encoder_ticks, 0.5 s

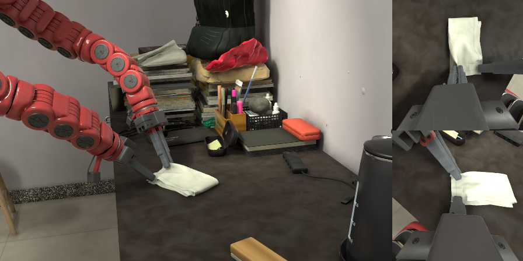R joints -22 -4 13 19 64 -8 -46, 490 -105 17, 60 38 -70, 54 -84 0, 0. L joints -60 4 22 11 66 -15 -33, 543 -62 33, 27 -42 -87, -78 -62 6, 3. Torso joints 868. Camera 415 -1273 474, 16 95 -28, 98 -18 -5
1802,1998,2200,2260,2781,1960,1521,0,1361,2091,2296,2177,2801,1881,1674,3,868

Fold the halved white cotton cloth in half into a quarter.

1801,1999,2199,2259,2778,1959,1521,0,1325,2069,2328,2221,2743,1869,1975,0,868
